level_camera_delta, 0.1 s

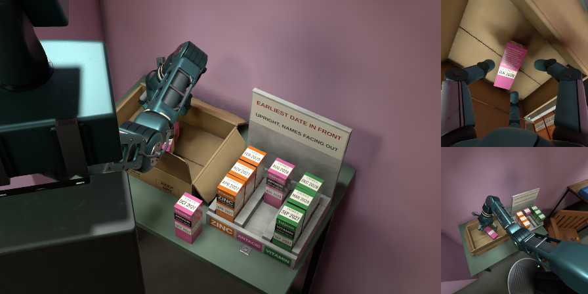R -104 1111 1050, 3 100 2, 94 -2 -35, 80, tips 0 -48 153, 42 24 152, -42 24 152. Camera 2002, 2 76 65, 100 -3 0

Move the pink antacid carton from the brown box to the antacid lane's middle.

R504510501498485503499t500500500i501500500m500500500
